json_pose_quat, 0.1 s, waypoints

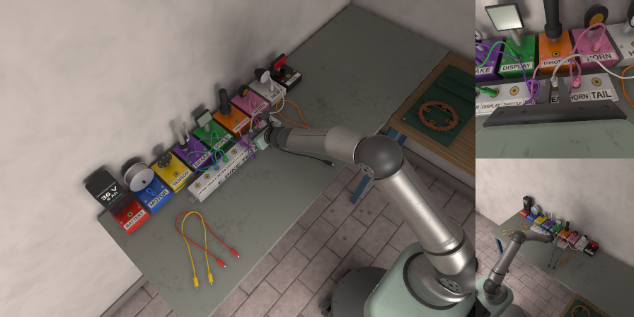R 791 -30 65, 78 -3 -62, -4 -100 0, 12. Camera 277 479 1117, 39 -32 -86, -72 -69 -7
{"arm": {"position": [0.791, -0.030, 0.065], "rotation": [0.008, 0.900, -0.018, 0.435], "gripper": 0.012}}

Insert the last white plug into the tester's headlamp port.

{"arm": {"position": [0.789, -0.030, 0.039], "rotation": [0.010, 0.902, -0.020, 0.430], "gripper": 0.000}}
